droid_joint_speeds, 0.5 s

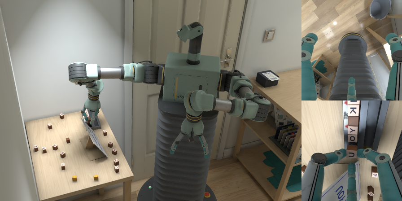R joints 113 59 115 128 104 65 -124, 15 -567 67, 7 -16 -98, 5 99 -16, 27, tips 0 -20 147, 16 10 146, -23 13 147. L joints 103 14 -81 88 -123 128 -30, 487 21 358, 0 0 -100, 50 -87 0, 142, tips 0 82 147, 71 -41 147, -71 -41 147. Torso joints 417. Base. Camera 1648 -18 1361, -82 -10 -56, -14 99 4

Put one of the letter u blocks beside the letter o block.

[-0.03, 0.13, 0.15, -0.06, 0.14, -0.03, -0.18, 0.91, 0.000, 0.000, 0.000, 0.000, 0.000, 0.000, 0.000, 0.000, 0.000, -0.01, 0.00, 0.00, 0.00, 0.00, 0.00, 0.00, 0.00, 0.000, 0.000, 0.000, 0.000, 0.000, 0.000, 0.000, 0.000, 0.000, 0.003, 0.000, 0.000, 0.000]
